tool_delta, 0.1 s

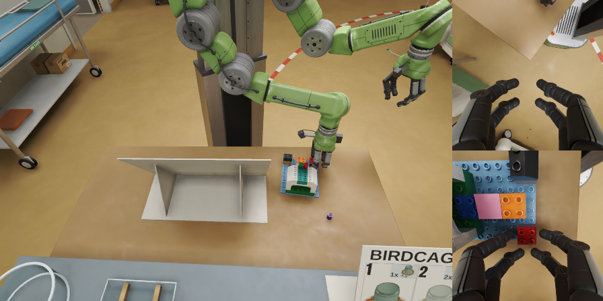R 288 774 652, -1 100 -1, 19 1 98, 40, tips 19 -29 146, 18 27 146, -18 13 147, -18 -14 146. L 531 572 741, 0 100 0, -51 0 86, 28, tips 18 22 147, 18 -22 147, -18 -21 146, -18 21 146. Base. Camera 802, -5 73 68, 100 7 0

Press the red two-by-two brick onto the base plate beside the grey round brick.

R500500500500500500503t500499500i500501501m500514500r500488500 L500500500500500500501t500500500i500500500m500500500r500500500 B500500500
